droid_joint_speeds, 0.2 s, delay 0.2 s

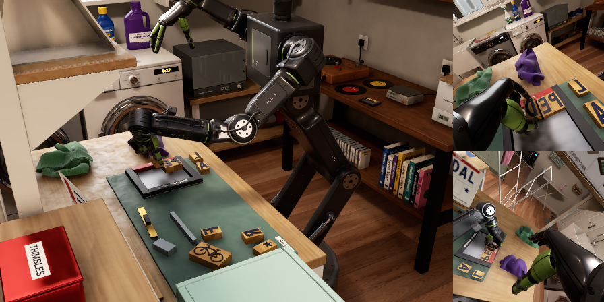R joints 120 9 -78 95 -96 101 -95, 424 52 398, 0 0 -100, 100 0 0, 96, tips 15 -12 123, 21 106 124, 4 106 125, -13 107 122, -28 104 102. L joints 53 15 -23 57 72 -103 -56, 527 136 70, -30 -7 -95, -13 99 -3, 29, tips 15 -16 124, 15 -75 126, 6 -45 63, -10 -43 56, -22 -42 51. Torso joints 457. Base. Camera 790 1551 788, -30 -84 -44, -94 34 -2

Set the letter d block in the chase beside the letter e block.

[0.00, 0.00, 0.00, 0.00, 0.00, 0.00, 0.00, 0.00, 0.000, 0.000, 0.000, 0.000, 0.000, 0.000, 0.000, 0.000, 0.000, 0.000, 0.000, 0.000, 0.000, 0.000, 0.000, -0.05, -0.02, -0.02, -0.08, -0.03, 0.08, -0.09, 0.86, 0.000, 0.000, 0.000, 0.000, 0.000, 0.000, 0.000, 0.000, 0.000, 0.000, 0.000, 0.000, 0.000, 0.000, 0.000, 0.000, 0.000, 0.000, 0.00]
